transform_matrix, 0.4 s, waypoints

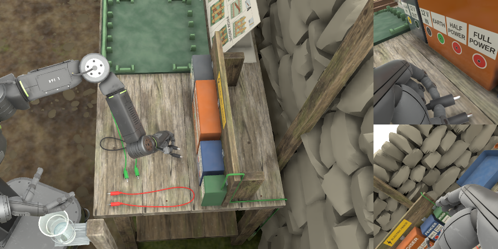R 400 21 452, 21 97 -14, 94 -23 -23, 81, tips 13 -10 103, 18 89 104, 3 90 105, -11 90 102, -24 88 86. L 580 392 51, 48 4 -88, 18 -98 6, 3, tips 15 -27 91, 17 -48 92, 5 -37 55, -8 -33 50, -18 -33 45. Base. Camera 772 -194 1436, -11 45 -89, 94 35 6
right matrix: 0.257 0.944 0.205 0.400 0.081 -0.233 0.969 0.021 0.963 -0.232 -0.137 0.452; gripper: 0.081; thumb: 0.013 -0.010 0.103; index: 0.018 0.089 0.104; middle: 0.003 0.090 0.105; ring: -0.011 0.090 0.102; little: -0.024 0.088 0.086
left matrix: 0.857 0.181 0.482 0.580 0.186 -0.982 0.038 0.392 0.480 0.057 -0.875 0.051; gripper: 0.003; thumb: 0.015 -0.027 0.091; index: 0.017 -0.048 0.092; middle: 0.005 -0.037 0.055; ring: -0.008 -0.033 0.050; little: -0.018 -0.033 0.045
base: 0.000 0.000 0.000

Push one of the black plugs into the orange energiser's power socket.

right matrix: 0.256 0.944 0.206 0.401 0.081 -0.234 0.969 0.022 0.963 -0.232 -0.137 0.452
left matrix: 0.829 0.317 0.461 0.545 0.346 -0.938 0.022 0.506 0.439 0.141 -0.887 0.065; gripper: 0.000; thumb: 0.016 -0.040 0.084; index: 0.018 -0.034 0.083; middle: 0.005 -0.038 0.052; ring: -0.008 -0.034 0.048; little: -0.018 -0.034 0.044
